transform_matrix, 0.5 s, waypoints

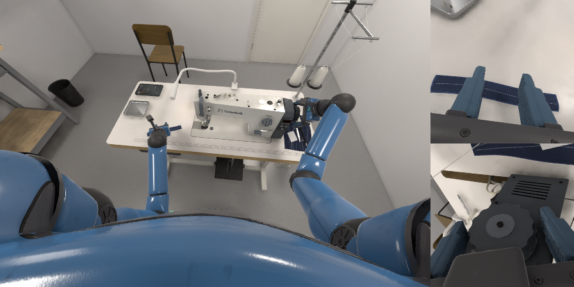R 647 -341 157, 47 31 -82, -87 0 -50, 94. L 574 357 61, 77 31 -56, 38 -92 0, 43. Camera 97 7 744, 50 5 -86, 10 -99 0
right matrix: 0.154 -0.868 0.472 0.647 -0.950 0.000 0.311 -0.341 -0.270 -0.497 -0.825 0.157; gripper: 0.094
left matrix: 0.517 0.381 0.767 0.574 0.216 -0.925 0.314 0.357 0.828 0.004 -0.560 0.061; gripper: 0.043

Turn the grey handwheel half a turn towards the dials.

right matrix: 0.154 -0.867 0.474 0.647 -0.951 0.001 0.310 -0.341 -0.269 -0.498 -0.824 0.157; gripper: 0.070
left matrix: 0.517 0.381 0.767 0.574 0.216 -0.925 0.313 0.357 0.828 0.004 -0.560 0.061
